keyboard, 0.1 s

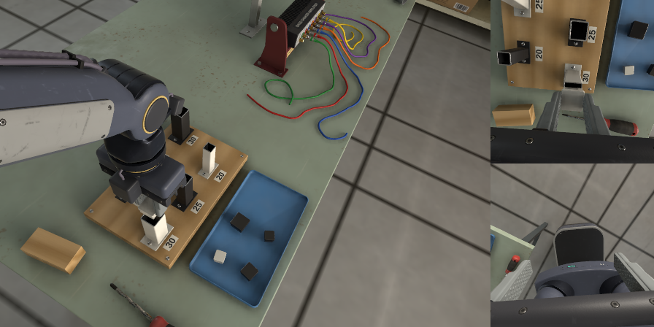R 151 267 -196, 0 100 0, 9 0 -100, 110. L -95 484 254, 0 100 0, 88 0 -47, 29. Camera 626, 10 81 57, 99 -12 0

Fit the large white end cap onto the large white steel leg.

L> f5 s1 x29
